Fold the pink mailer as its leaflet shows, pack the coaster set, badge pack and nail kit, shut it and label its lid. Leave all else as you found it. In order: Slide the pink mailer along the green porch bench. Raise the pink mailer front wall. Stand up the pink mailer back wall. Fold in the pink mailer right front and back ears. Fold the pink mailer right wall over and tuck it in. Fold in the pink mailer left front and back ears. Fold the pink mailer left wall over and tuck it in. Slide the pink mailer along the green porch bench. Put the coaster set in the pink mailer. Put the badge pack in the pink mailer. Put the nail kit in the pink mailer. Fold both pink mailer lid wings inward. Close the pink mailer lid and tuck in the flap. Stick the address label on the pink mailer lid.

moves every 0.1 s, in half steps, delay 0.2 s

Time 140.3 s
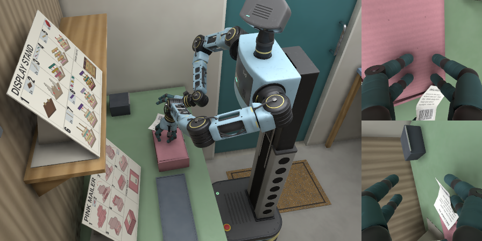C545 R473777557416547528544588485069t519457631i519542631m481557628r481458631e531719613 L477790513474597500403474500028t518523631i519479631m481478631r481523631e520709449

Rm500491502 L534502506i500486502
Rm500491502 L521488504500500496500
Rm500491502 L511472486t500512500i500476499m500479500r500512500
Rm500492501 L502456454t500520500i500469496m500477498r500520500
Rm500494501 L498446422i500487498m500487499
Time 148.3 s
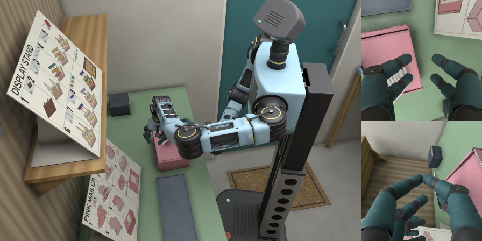C545 R496766512429510570517598503000t519495631i519508630m481535631r481503629e570749541 L467768492479598500402479500030t518523631i519477631m481478631r481523631e506696423

hold
hold
L504498500
L504498500
hold
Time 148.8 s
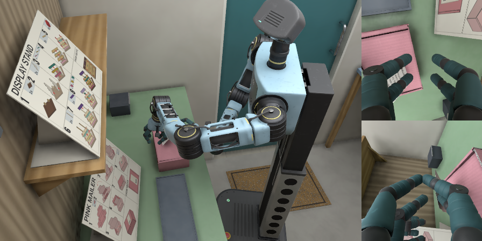C545 R496766512429510570517598503000t519495631i519508630m481535631r481503629e570749541 L466768492479598500402479500030t518523631i519477631m481478631r481523631e506696423

hold
R494502499 L494504510t500509499i500490500m500490500r500509500
R486506496e499498483 L484510523499500497500t500521499i500478500m500478500r500521500
R478512494e498498476 L468518541t500523500i500476500m500476500r500524500
R476518493501500498500e500496472 L458524554500500496500t500517500
R483522494501498494500 L460528558
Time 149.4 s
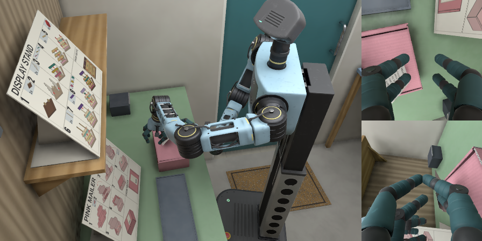C545 R495766512429510570517598503000t519495631i519508630m481535631r481503629e570749540 L465769493480598500402480500046t518531631i519470631m481470631r481530631e506697425

R493524496502498489500t500501499i500497499 L468530553501500498500
R503526499503500483500 L481530542
R509526501504500479500 L494528534500500500500
R511528502504500474500t500502499 L500528528
R511528502504500474500e496500502 L504528524
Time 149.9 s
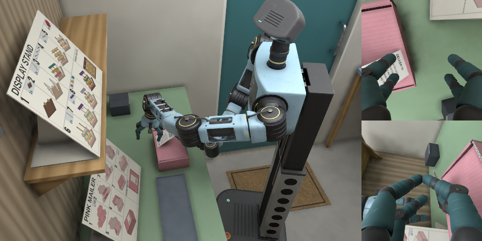C545 R491771511429513570522597504000t519495630i519508630m481535631r481503629e570749536 L458775503483599500401483499080t518548631i519453631m481453631r481548631e507701441

R509526501504500474500e492498502 L504528524
R508526502505500477500e488496504 L503526523
R508522502504500479500e487496502 L502522520
R508518502504500481500e487496502 L505516515
R504512500501500487500e490496501 L505510508
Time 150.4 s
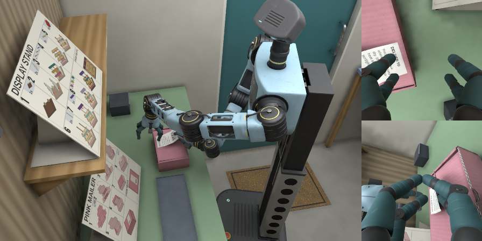C545 R493777511433523570538592507000t519495630i519508630m481535631r481503629e570749536 L458780509483599500401483499080t518548631i519452631m481453631r481548631e510704449

Ri500496498
R503502499
hold
hold
Ri500497499
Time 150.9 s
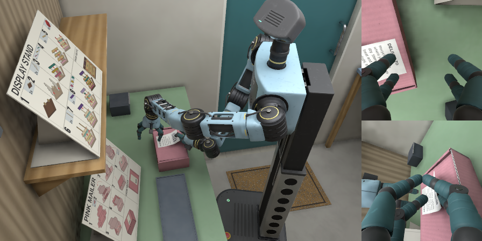C545 R494780511435527571546588508000t519495630i519508630m481535631r481503629e568748536 L458783510483599500402483500080t518548631i519452631m481453631r481548631e512705452

R503498499
R502496497 L501494498
hold
hold
hold
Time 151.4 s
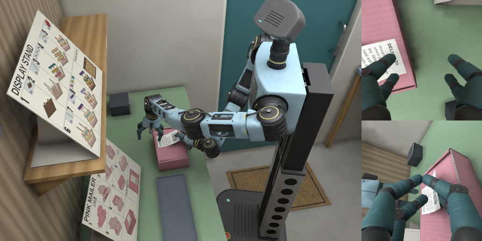C545 R494780511435528571546588508000t519495630i519508630m481535631r481503629e568748536 L458783511483598500402483500080t518548631i519452631m481453631r481548631e512705452

hold
hold
hold
hold
hold
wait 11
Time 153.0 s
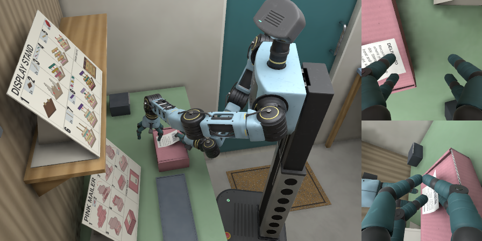C545 R494779511435528571546588508000t519495630i519508630m481535631r481503629e568748536 L458782510483598500402483500080t518548631i519452631m481453631r481548631e511705452

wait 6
L501508498
L499518497
L499528497500502500500
L501530498
L501528498
L503522499
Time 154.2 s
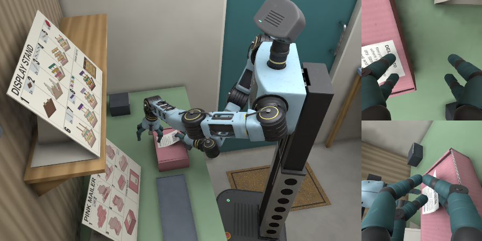C545 R494779511435528571546588508000t519495630i519508630m481535631r481503629e568748536 L457786510483599500401483500080t518548631i519452631m481453631r481548631e512706453

Rt500503499 L504514500
L509508501
L515506502
R500500500 L523506505
Rt500502499 L530506504m500497500
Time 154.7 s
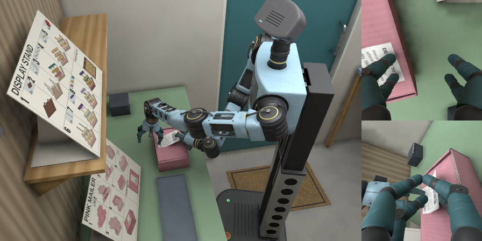C545 R494779511435528571546588508000t519495630i519508630m481535631r481503629e568748536 L458789510483599500401483500079t518548631i519453631m481453631r481548631e514708456

L536506506i500496500
L538506507m500495500
L536506506i500494500
L530508504i500494501m500494500
L522510502i500494501m500493500
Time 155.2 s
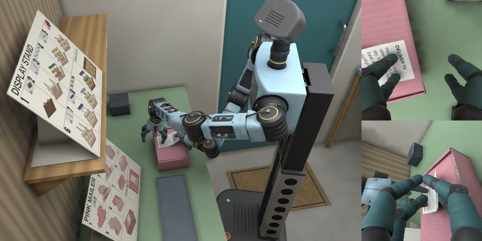C545 R494779510435528571546588508000t519495630i519508630m481535631r481503629e568748536 L463789511483599500401483500077t518548631i519455631m481455631r481548631e513709452

Lm500493500
L509510501i500492500m500492500
Li500489499
Li500488499m500491500
Li500488499
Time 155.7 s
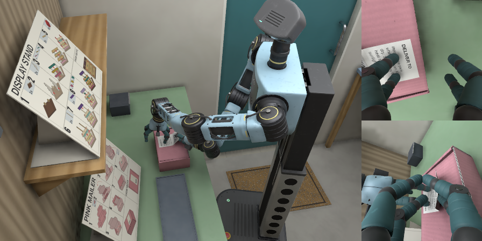C545 R494779510435528571546588508000t519495630i519508630m481535631r481503629e568748536 L466789512484599500401484500075t518548631i519457632m481455631r481548631e512709450

Li500490499m500490499
Lm500489499
hold
Lm500488499
Li500491499
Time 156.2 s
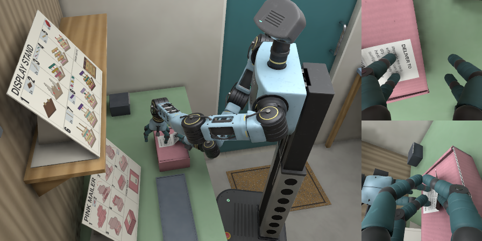C545 R494779510435528571546588508000t519495630i519508630m481535631r481503629e568748536 L466789512484599500401484500080t518548631i519452631m481454631r481548631e512709450

hold
Lm500487498
hold
Li500492498m500487498
hold
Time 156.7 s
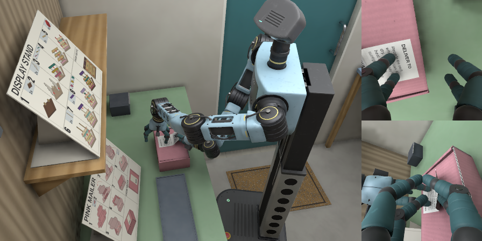C545 R494779510435528571546588508000t519495630i519508630m481535631r481503629e568748536 L466789512484599500401484500081t518548631i519451631m481453631r481548631e512709450

hold
hold
Li500499500m500493499
Li500501500
Li500505501m500494499
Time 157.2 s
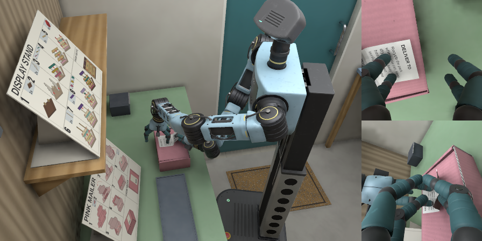C545 R494779510435528571546588508000t519495630i519508630m481536632r481503629e568748536 L466789512484599501401484500088t518548631i519445630m481448630r481548631e512709450

Li500506501m500495500
Li500507502m500495500
Li500508502m500496500
Li500508502m500496500
Li500509501m500496500
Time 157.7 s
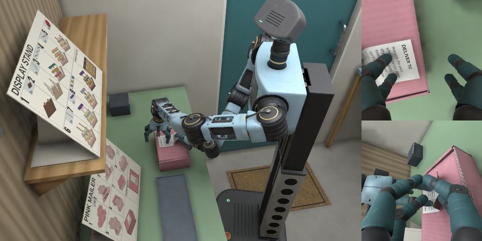C545 R494779510435528571546588508000t519495630i519508630m481536632r481503629e568748536 L466789512484599501401484500085t518548631i519447630m481449631r481548631e512709450

Li500510501m500497500
Rt500501499
Li500509501m500497500
R504500500t500499500i500499499r500498501 Lm500498500
R508500502t500487502i500511501r500484503 Li500507501
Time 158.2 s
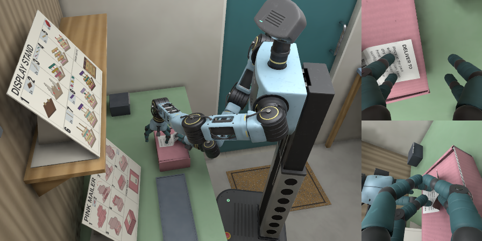C545 R494779510435528571546588508000t519495630i519508630m481536631r481503629e568748536 L467789512485599500401485500081t518548631i519451631m481450631r481548631e512709450

R512500503t500472502i500526501m500500499r500468503e516506500 Lm500499500
R517498503t500469501i500530501r500464502e523508500
R523498505t500479499r500473500e528510500 Lm500499501
R528498503i500511500e529510502 Li500506502m500500501
R532500505t500498499i500504499m500496500r500494499e531508503 Lm500502501
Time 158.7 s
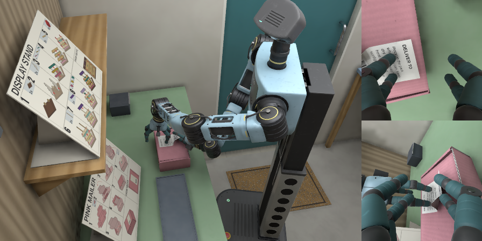C545 R495779511435528570546588508048t519467632i519531632m481539631r481474632e570749536 L467789512485599500401485500080t518548631i519452631m481449631r481548631e512709450

R532500505e531508503 Lm500505501
R535500505t500501500m500495500e536508503 Lm500506501
R541498506i500499500m500496499e546510502 Li500510501m500506501
R545498506m500496499e550510502 Li500512501m500506501
R545496506t500501500m500498499e550508502 Li500513501m500506500
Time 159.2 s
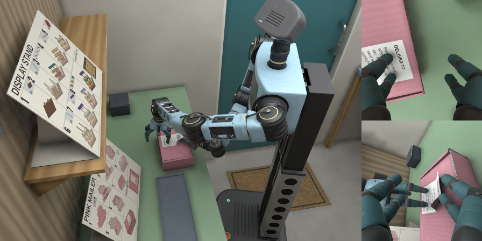C545 R500780512434528570546589508059t519462631i519538631m481537632r481464631e576750537 L467789512485599500401485500084t518548631i519448631m481448631r481548631e512709450

R532498505t500501500i500499500m500501500e537506501 Lm500506500
R519498504 Li500511501m500506500
hold
R502500501
hold
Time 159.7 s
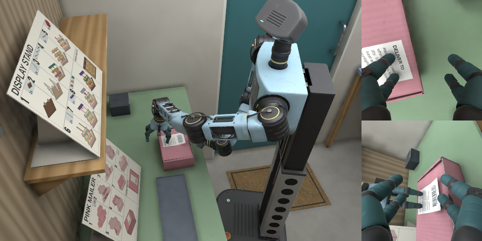C545 R508779513435528570546588508057t519463631i519536631m481535631r481464631e584752537 L467789512485599500401485500081t518548631i519451631m481454631r481548631e512709450

Lm500501501
Li500512501
Lm500500501
hold
R496502500 Lm500500501
